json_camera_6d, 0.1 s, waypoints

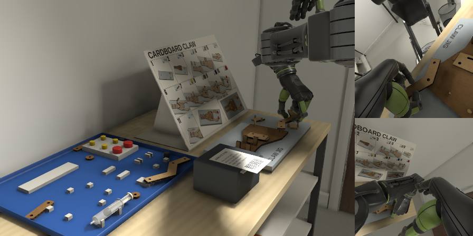R 329 -255 1000, 0 94 33, -29 -32 90, 96, tips 15 -12 123, 21 106 124, 4 106 125, -13 107 122, -28 104 102. L 338 9 1179, -8 94 32, -55 -31 78, 9, tips 18 -30 107, 18 -62 108, 7 -45 63, -11 -43 56, -22 -42 51. Base. Camera 450, 0 -94 -33
{"right": {"position": [0.329, -0.255, 1.000], "rotation": [-0.957, 0.093, -0.276, -0.291, -0.317, 0.903], "gripper": 0.096, "thumb": [0.015, -0.012, 0.123], "index": [0.021, 0.106, 0.124], "middle": [0.004, 0.106, 0.125], "ring": [-0.013, 0.107, 0.122], "little": [-0.028, 0.104, 0.102]}, "left": {"position": [0.338, 0.009, 1.179], "rotation": [-0.831, 0.116, -0.544, -0.551, -0.307, 0.776], "gripper": 0.009, "thumb": [0.018, -0.030, 0.107], "index": [0.018, -0.062, 0.108], "middle": [0.007, -0.045, 0.063], "ring": [-0.011, -0.043, 0.056], "little": [-0.022, -0.042, 0.051]}, "base": [0.000, 0.000, 0.000]}

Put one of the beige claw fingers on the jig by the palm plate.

{"right": {"position": [0.330, -0.255, 1.000], "rotation": [-0.957, 0.093, -0.276, -0.291, -0.318, 0.902], "gripper": 0.096, "thumb": [0.015, -0.012, 0.123], "index": [0.021, 0.106, 0.124], "middle": [0.004, 0.106, 0.125], "ring": [-0.013, 0.107, 0.122], "little": [-0.028, 0.104, 0.102]}, "left": {"position": [0.338, 0.011, 1.180], "rotation": [-0.838, 0.078, -0.540, -0.532, -0.330, 0.779], "gripper": 0.000, "thumb": [0.018, -0.035, 0.104], "index": [0.019, -0.055, 0.105], "middle": [0.007, -0.045, 0.063], "ring": [-0.010, -0.043, 0.056], "little": [-0.021, -0.042, 0.052]}, "base": [0.000, 0.000, 0.000]}
